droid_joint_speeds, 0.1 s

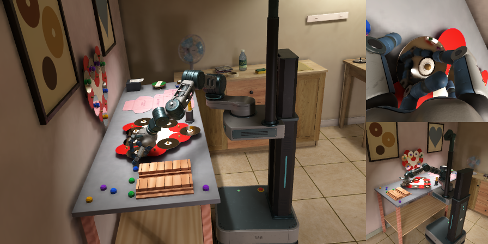R joints 20 -84 60 62 51 39 115, 624 304 25, 57 -20 -80, -6 -98 19, 131, tips 0 -75 158, 29 0 157, 0 75 157, 24 0 98. Torso joints 583. Base. Camera 240 1659 793, 9 -91 -41, -99 -6 -9

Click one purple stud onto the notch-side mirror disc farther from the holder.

[-0.12, 0.11, -0.09, -0.04, 0.09, 0.09, -0.13, 0.19, 0.000, 0.000, 0.000, 0.000, 0.000, 0.000, 0.000, 0.000, 0.000, 0.000, 0.000, 0.000, 0.000, 0.000, 0.000, 0.00]
